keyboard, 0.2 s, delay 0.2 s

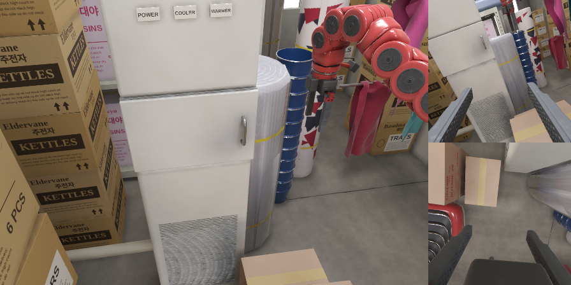R 283 478 763, 0 100 0, -15 0 99, 80. L 157 535 155, -1 7 100, 97 24 -1, 80. Camera 1511, -1 59 81, 100 1 0

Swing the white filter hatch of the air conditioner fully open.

R> a1 f14 L> d1 f14 w1
